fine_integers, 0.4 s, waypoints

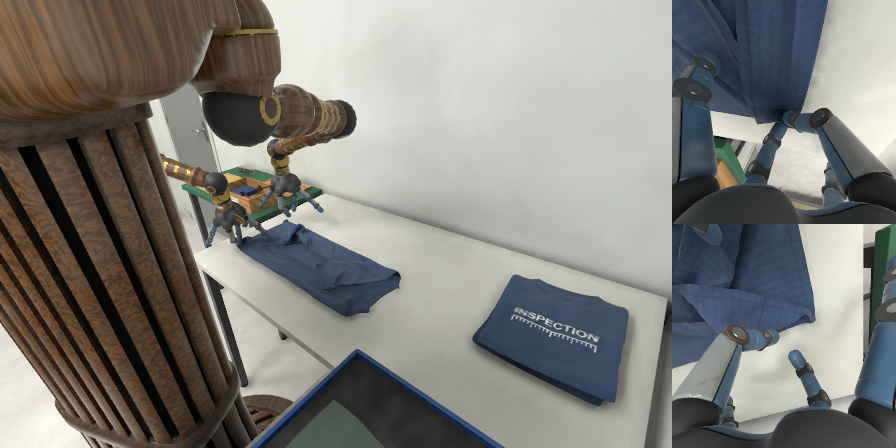R 751 66 82, 8 -1 -100, 100 -4 8, 27, tips 0 -23 179, 146 0 157, 0 24 178, -145 0 158. L 560 220 32, 24 6 -97, -91 -34 -25, 0, tips 0 11 178, 116 0 177, -2 -8 180, -127 0 172. Base. Camera -422 -579 694, 83 31 -47, 31 -95 -8
75117,6583,8166,22242,21266,793,2689,0,-2297,17857,14582,0,15739,-22,2352,17823,-14542,-1,15770,56019,22010,3222,-24139,16776,-2487,0,0,1125,17802,11587,0,17679,-204,-823,17992,-12736,0,17218,0,0,0

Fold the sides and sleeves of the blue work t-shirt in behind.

73172,7100,6240,23891,19298,833,2726,0,-2333,17841,14570,0,15778,-22,2387,17823,-14573,-1,15742,56101,22023,3240,-22763,17560,-3491,0,0,-1085,16347,11561,0,17690,8,2633,15317,-12944,0,17114,0,2,4
